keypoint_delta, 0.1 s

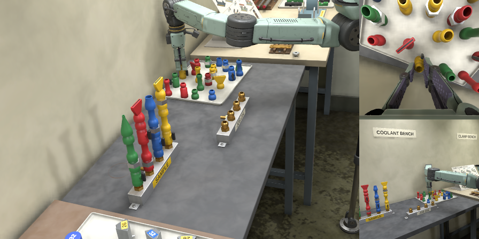R -72 672 1595, 0 100 0, -6 0 -100, 21. Base. Camera 717, -6 50 86, 99 12 0

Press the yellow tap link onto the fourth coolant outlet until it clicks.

R500497500499500480501500520 B500500500
